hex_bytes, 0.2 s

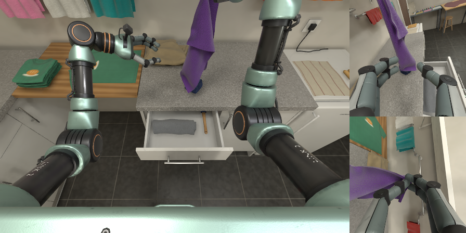R 111 168 589, -47 30 83, 0 -94 34, 0, tips 0 -4 145, 12 2 146, -12 5 147. L -71 352 516, 87 41 28, 16 32 -94, 38, tips 0 28 146, 12 -27 146, -12 -27 147. Base. Head 0 56. Camera 829, 0 83 55, 100 0 0

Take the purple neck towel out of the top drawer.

7FB800800800800800FFF8008008008008008008008008008CB74E86F8078E3758B22800800800800800800800800800800800800800800
